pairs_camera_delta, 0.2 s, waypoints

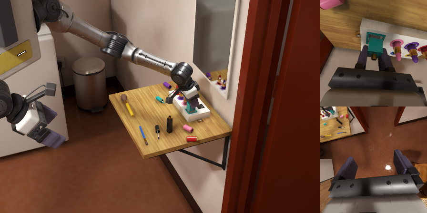R -275 57 1109, 61 44 66, 37 58 -73, 94. L 144 -19 1910, 31 68 66, -39 -54 74, 30. Base. Camera 2016, 1 -81 -58

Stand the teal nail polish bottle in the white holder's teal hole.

R: position x=+0 y=+0 z=+0 | L: position x=+0 y=+3 z=+1 rotation rx=+0.0 ry=+0.0 rz=+0.0 grip=-4 | base forward=+0 left=+0 turn_left=+0.0
